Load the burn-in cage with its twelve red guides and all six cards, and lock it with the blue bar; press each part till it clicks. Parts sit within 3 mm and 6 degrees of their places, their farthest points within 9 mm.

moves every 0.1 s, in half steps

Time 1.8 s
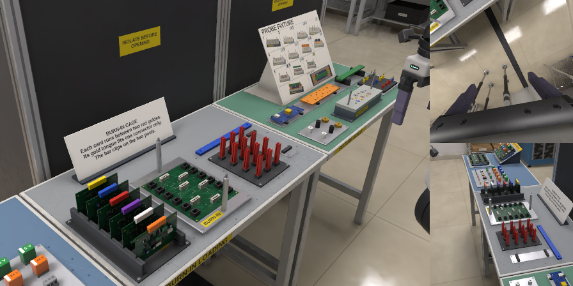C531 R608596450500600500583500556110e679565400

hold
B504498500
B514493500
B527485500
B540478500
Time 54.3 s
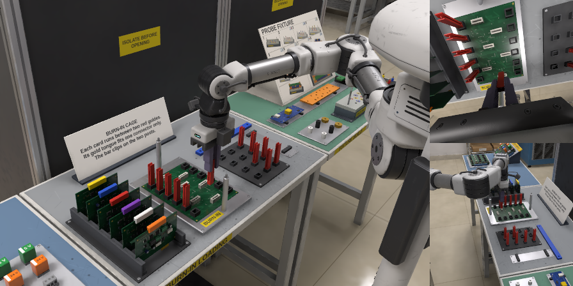C531 R504652473500600499564501577014e590586510

R451500396
R460518418
R473532444
R486534472
R495524488
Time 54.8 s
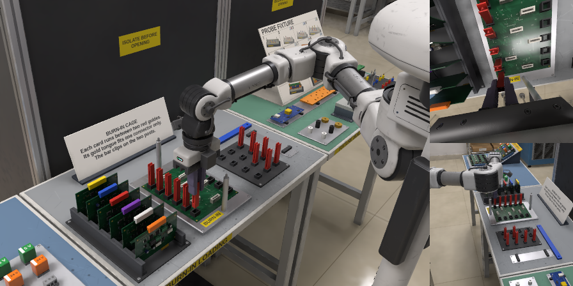C531 R497657457500600499564501577014e573588507

R500514500
R500508500
hold
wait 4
R500498500
hold
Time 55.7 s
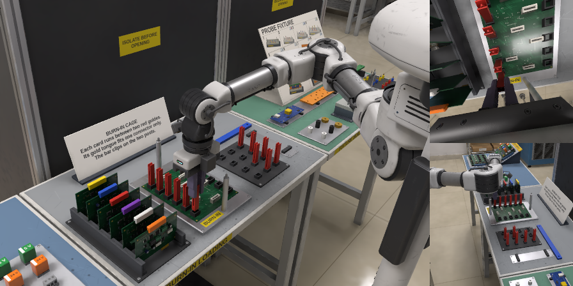C531 R497659457500600499564501577014e573589507

hold
hold
R501508501
R501518501
R501524501
R500524500
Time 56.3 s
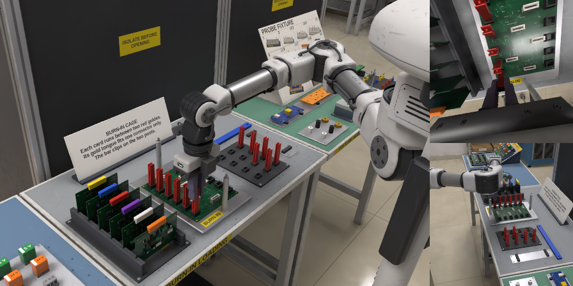C531 R497661458500600499564501577014e573590508

R500524500
R500522500
R500528500
R500532500
R501534501
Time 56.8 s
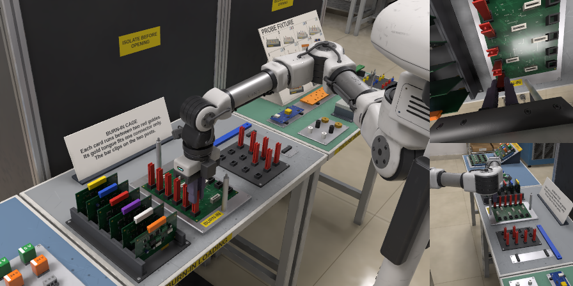C531 R497663457499600499564501577014e572591507

hold
hold
R501522501
R501512501
R500502500
R500496500
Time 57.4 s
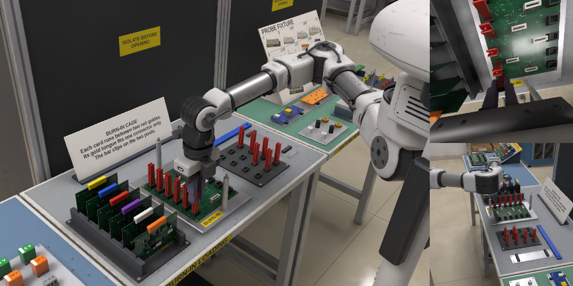C531 R497663457499600499564501577014e572591507

R500494500
hold
hold
R500494500500500500515
hold
hold
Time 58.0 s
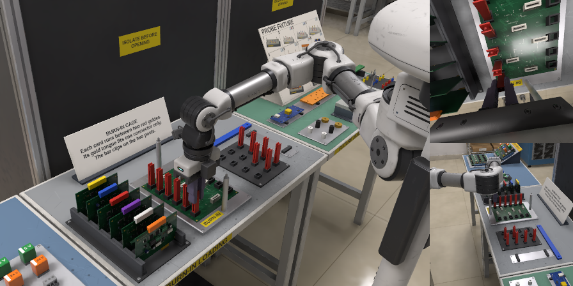C531 R497663457499600499563501577018e572590507

hold
R503498500499500499500
hold
R500490500
R500472500
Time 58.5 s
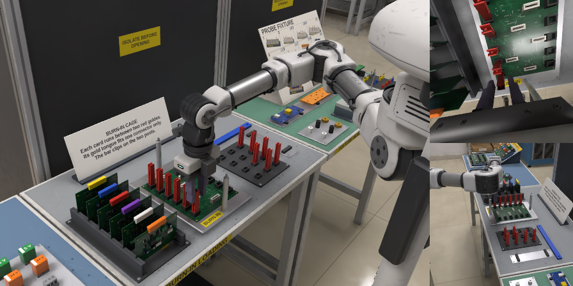C531 R497661457500600499563501577029e573590507

R503454506
R511444515
R524448535
R543464561
R556482582
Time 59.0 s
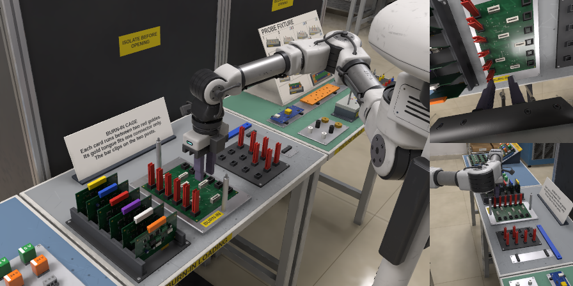C531 R503650466499600499563501577029e581584508

R560494592
R560502592
R561504590
R561504590
R561504590
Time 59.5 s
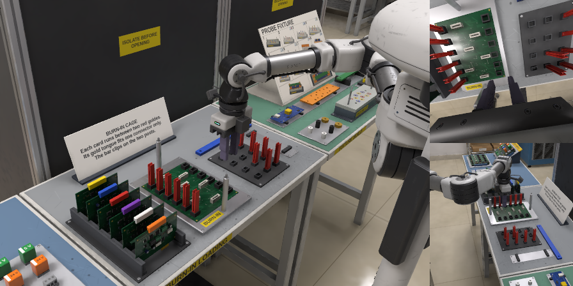C531 R518650489499600499563501577029e605585509

R561506590501502499500
R561506590e570516488
R561506590e563514486
R560506589
R554510580
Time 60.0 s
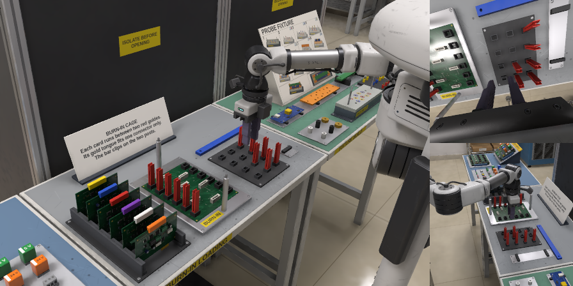C531 R533651512500600499564501577029e622588506

R545514564
R528518542
R513518520
R503516506
hold
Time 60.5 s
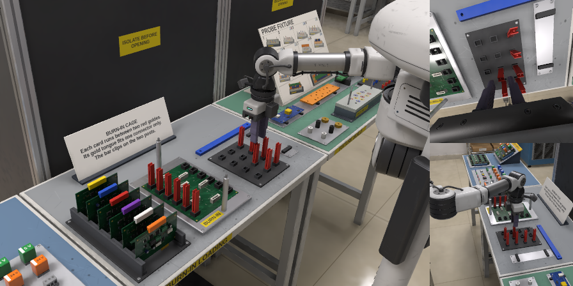C531 R538655519500600499564501577029e627590504

R499504499
hold
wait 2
R499520499
R499540499501500501500
R499550499
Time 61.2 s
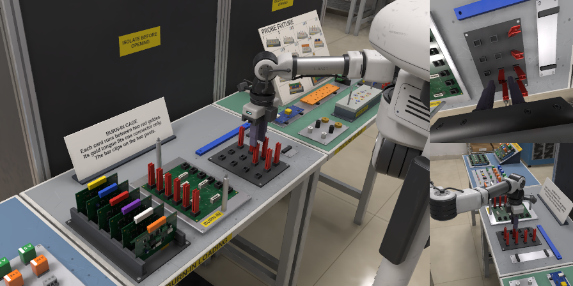C531 R537659519499600500564500577029e627592504

R500542500
R500524500
R500510500
hold
R501500499500500500471
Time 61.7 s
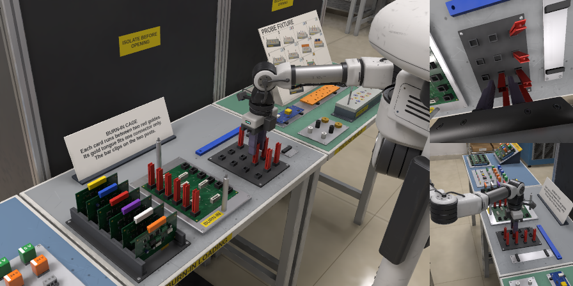C531 R537665519499600500564500577029e627595504

hold
hold
hold
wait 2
R497496500
R496480498
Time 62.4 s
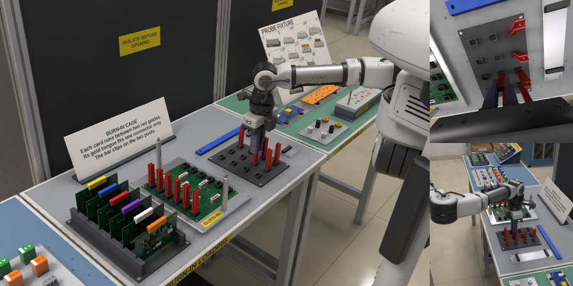C531 R538665519499600500564500577014e627595504

R486462497
R457454491
R424460485
R400474480
R391486475
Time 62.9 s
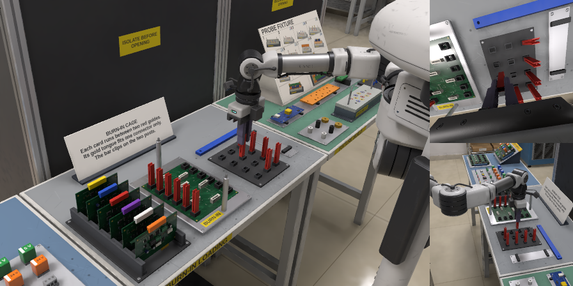C531 R525656516499600500564500577014e615590508

R385492475
R385494475499500501500
R386498477
R389500477
R406506480500500500500
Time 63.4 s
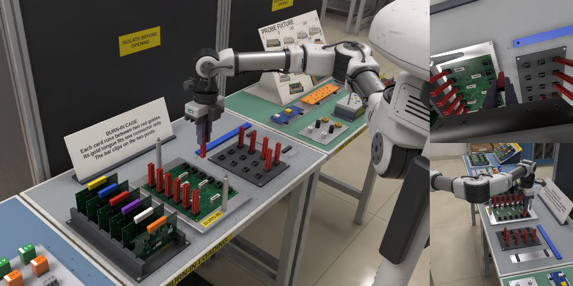C531 R496655510499600499564501577014e588591510

R429512484
R461520493
R485520498
R499514501
hold
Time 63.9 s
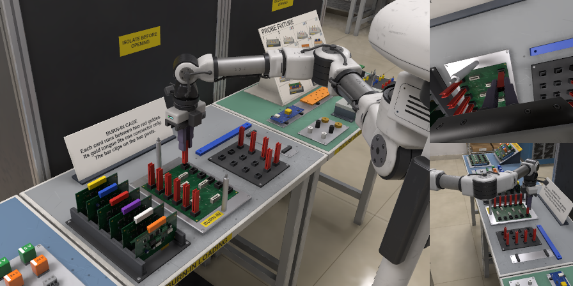C531 R486658508499600499564501577014e577593509

R501502499
hold
hold
hold
R500508500
R500516500501500501500
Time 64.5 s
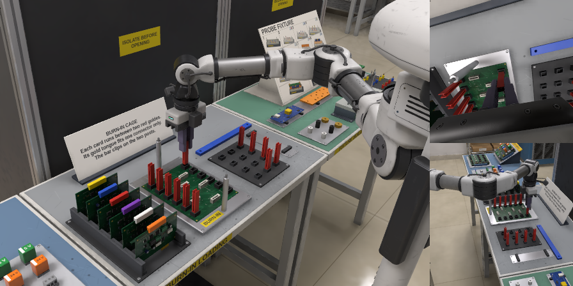C531 R487659508499600499564501577014e578593509

R500524500
R500524500
R500526500
R500526500
R500532500
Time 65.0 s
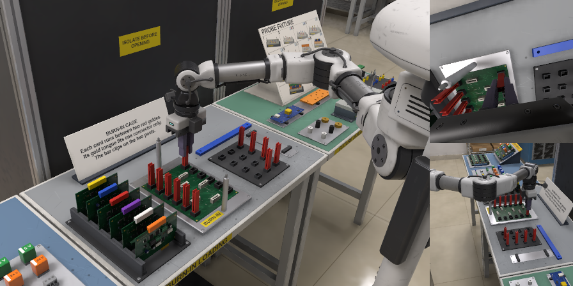C531 R487663508498600500564501577014e578595509

R500540500
R500542500
hold
hold
hold
R501524499
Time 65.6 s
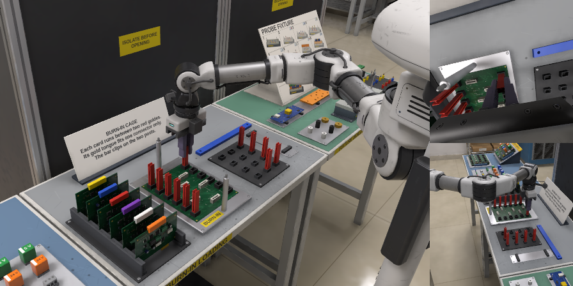C531 R486663508498600501564501577014e578596509

R501512499
R501504499
R501496499
R501494499
hold
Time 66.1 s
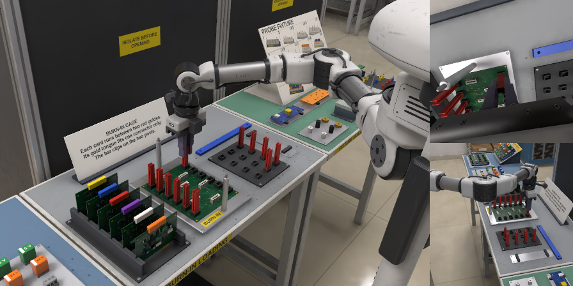C531 R486663508498600500564501577014e578595509

hold
R501494499499498499515
hold
hold
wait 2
R500500500499500499500
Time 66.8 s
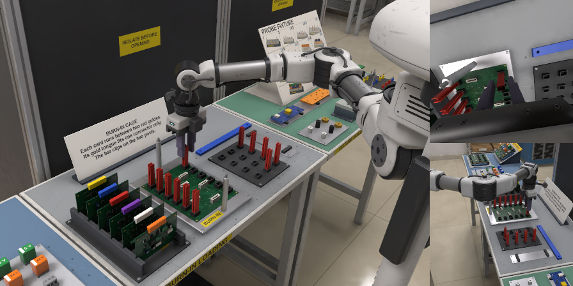C531 R487662508498600500564501577029e578595509

R499494501
R500476500
R506454500
R516444499
R538448503
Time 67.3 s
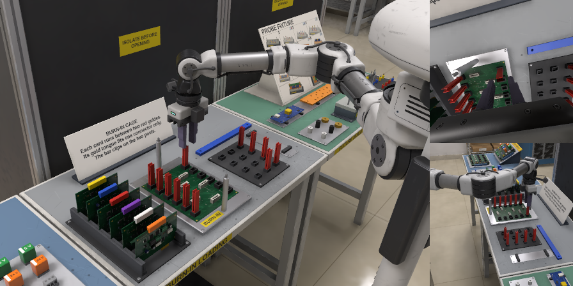C531 R488653508499600500564501577029e579591509

R569462504
R593480507e593496507
R602492507e600500503
R604502507
R604504507
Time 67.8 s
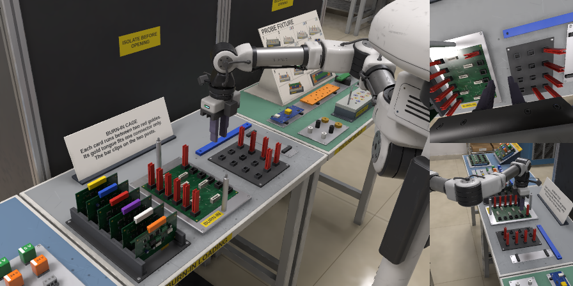C531 R512650510499600500564501577029e601588510

R606504506
R606504506
R603504506
R603506506
R592510505
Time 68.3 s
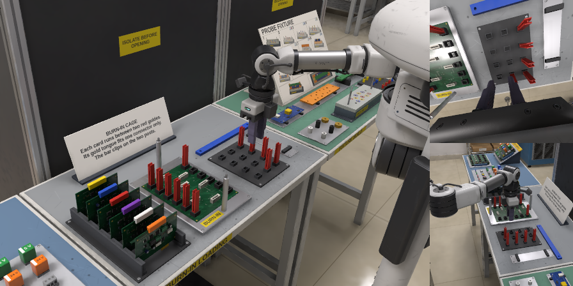C531 R538651511499600500564501577029e627588504

R575516505500502497500
R548518502
R521518502
R504514502
R499510501
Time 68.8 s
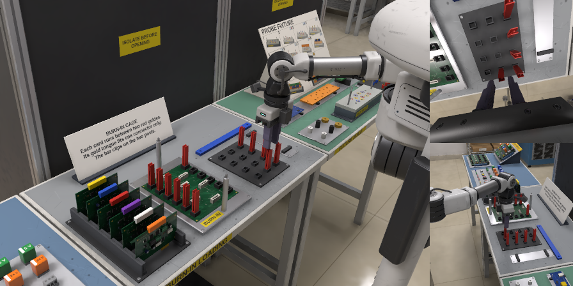C531 R546655512500600500564500577029e636590500

hold
hold
hold
R500522497
R500542497499500501500
R500552497
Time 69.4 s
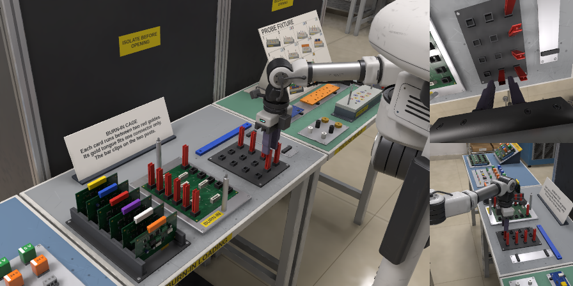C531 R546661512499600500564501577029e636592500

R501544501
R500526500
hold
hold
R500500500500500500471
hold
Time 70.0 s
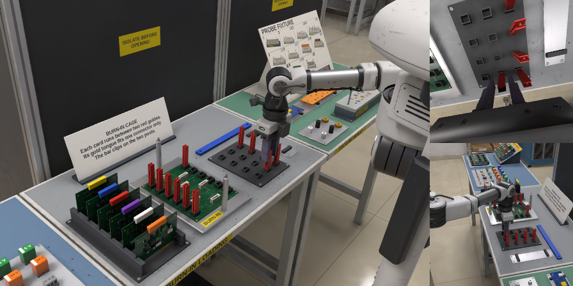C531 R546665512499600499564501577029e636595500

hold
hold
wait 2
R500496500
R497482500
R492466500
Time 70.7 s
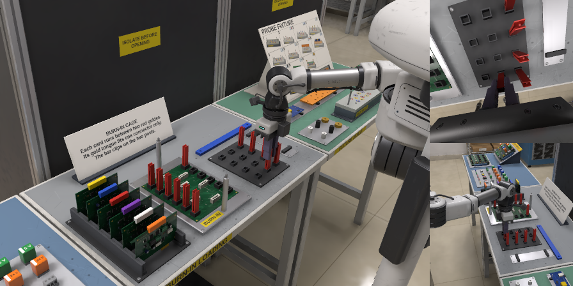C531 R546664512499600500564501577014e636594500

R468458494
R442460490
R417470486
R406482486
R399490484
